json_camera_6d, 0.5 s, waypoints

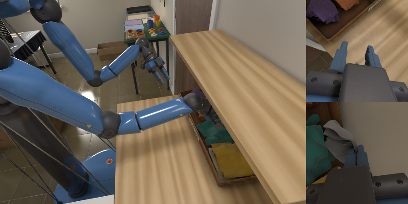R 337 51 739, 85 21 49, 45 -77 -46, 6. L 63 -120 914, 54 84 11, -69 51 -51, 39. Base. Camera 668, -8 -76 -65
{"right": {"position": [0.337, 0.051, 0.739], "rotation": [-0.278, -0.607, 0.745, 0.451, -0.767, -0.457], "gripper": 0.006}, "left": {"position": [0.063, -0.120, 0.914], "rotation": [0.483, -0.202, -0.852, -0.691, 0.510, -0.513], "gripper": 0.039}, "base": [0.000, 0.000, 0.000]}

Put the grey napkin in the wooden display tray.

{"right": {"position": [0.291, 0.088, 0.762], "rotation": [-0.278, -0.606, 0.745, 0.503, -0.753, -0.425], "gripper": 0.000}, "left": {"position": [0.063, -0.120, 0.914], "rotation": [0.483, -0.202, -0.852, -0.691, 0.510, -0.513], "gripper": 0.039}, "base": [0.000, 0.000, 0.000]}
